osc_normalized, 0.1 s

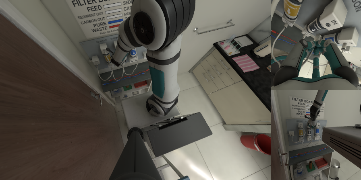R 563 115 384, 70 -16 -70, -27 -96 -5, 7, tips 0 -11 146, 10 -3 145, 6 9 145, -7 12 146, -12 -6 146. Base. Camera -5 170 1013, 34 -12 -93, -31 -95 0

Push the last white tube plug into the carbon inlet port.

[0.019, -0.004, 0.021, 0.000, -0.003, 0.018, 1.00, 0.000, 0.000, 0.000, 0.000, 0.000, 0.000, 0.000, 0.000, 0.000, 0.000, 0.000, 0.000, 0.000, 0.000, 0.000, 0.000, 0.000, 0.000]
